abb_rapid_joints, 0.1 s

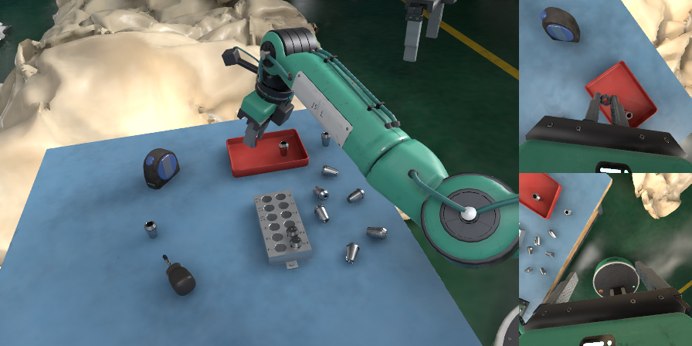R joints 82 8 -64 83 78 -114 71, 603 27 219, 0 0 -100, 0 -100 0, 110. L joints 63 25 -45 66 42 -84 24, 828 271 80, 42 1 -91, 0 -100 -1, 20. Torso joints 574. Camera 388 816 545, 49 -61 -62, -82 -57 -7
T_ROB_R: MoveAbsJ [81.9,8.1,-63.7,83.1,77.9,-113.6,70.6], vmax, fine, tool0;
T_ROB_R: g_MoveTo 110.0;
T_ROB_L: MoveAbsJ [63.0,25.0,-44.5,65.7,41.8,-84.1,23.9], vmax, fine, tool0;
T_ROB_L: g_MoveTo 19.6;
Set_torso [573.8];

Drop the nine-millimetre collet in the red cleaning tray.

T_ROB_L: MoveAbsJ [61.9,22.3,-45.5,63.4,39.9,-81.6,24.9], vmax, fine, tool0;
T_ROB_L: g_MoveTo 0.0;
